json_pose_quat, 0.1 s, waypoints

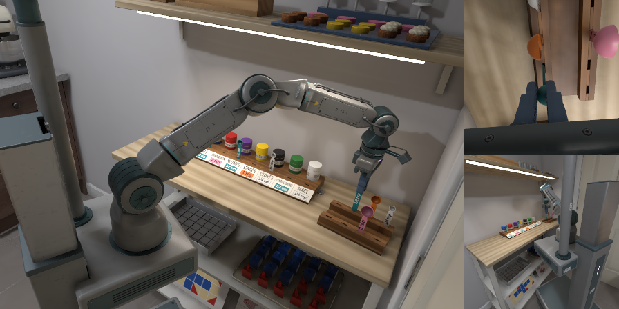R 681 -224 962, 0 -1 -100, -95 -32 0, 11. Base. Camera -134 -684 1544, 50 71 -50, 84 -55 6
{"arm": {"position": [0.681, -0.224, 0.962], "rotation": [0.004, 0.811, -0.585, 0.004], "gripper": 0.011}, "base": [0.000, 0.000, 0.000]}

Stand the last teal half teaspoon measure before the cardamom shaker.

{"arm": {"position": [0.676, -0.206, 0.983], "gripper": 0.000}, "base": [0.001, 0.000, 0.001]}
